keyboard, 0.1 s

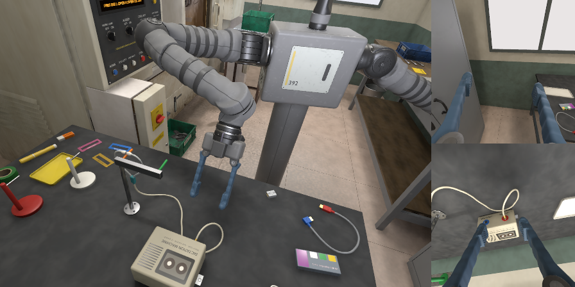R 19 477 382, -20 86 -47, 91 -1 -41, 66. L 875 110 495, -19 19 -96, -96 18 22, 124. Camera 612, 5 62 79, 100 -7 0

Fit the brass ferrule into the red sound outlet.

R> d1 r10 w8 k2 q1 z4
